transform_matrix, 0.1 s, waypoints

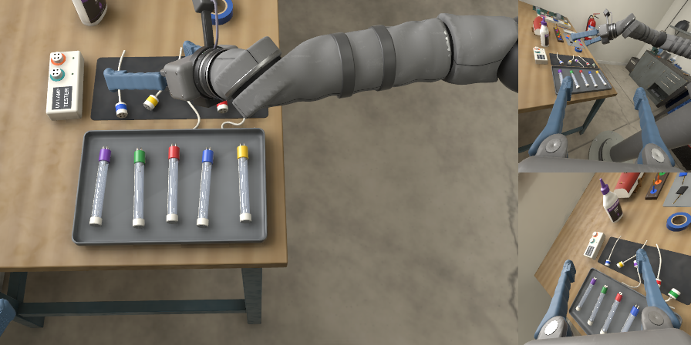R 683 133 176, 70 38 -61, 22 -92 -32, 124. L 343 375 238, 53 -81 -25, -79 -58 22, 124. Camera 168 188 903, 36 -16 -92, -41 -91 0
right matrix: 0.679 0.224 0.699 0.683 -0.085 -0.922 0.379 0.133 0.729 -0.317 -0.607 0.176; gripper: 0.124
left matrix: 0.326 -0.786 0.526 0.343 -0.083 -0.578 -0.812 0.375 0.942 0.221 -0.254 0.238; gripper: 0.124

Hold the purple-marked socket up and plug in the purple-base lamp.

right matrix: 0.699 0.157 0.697 0.684 0.090 -0.987 0.132 0.095 0.709 -0.029 -0.704 0.165
left matrix: 0.326 -0.785 0.526 0.343 -0.082 -0.578 -0.812 0.375 0.942 0.221 -0.253 0.238
